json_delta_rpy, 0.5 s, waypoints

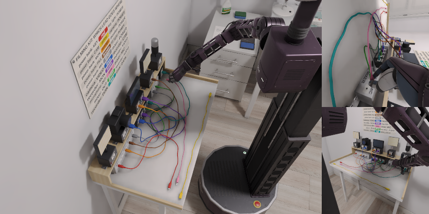R 466 -346 855, 68 -28 -68, 39 92 0, 0, tips 13 31 104, 13 49 105, 5 38 53, -8 36 47, -17 32 46. Base. Camera 550 803 2048, -2 -62 -78, -100 3 0

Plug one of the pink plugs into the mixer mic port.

{"arm": {"position": {"x": 17.2, "y": -3.8, "z": -5.8}, "rotation": {"roll": 0.2, "pitch": 0.3, "yaw": 2.6}, "thumb": {"thumb_x": 2.7, "thumb_y": 18.6, "thumb_z": -7.8}, "index": {"index_x": 3.9, "index_y": -19.0, "index_z": -8.2}, "middle": {"middle_x": 0.0, "middle_y": 0.0, "middle_z": -0.1}, "ring": {"ring_x": -0.1, "ring_y": 0.1, "ring_z": -0.5}, "little": {"little_x": 0.6, "little_y": 0.0, "little_z": 0.3}}}
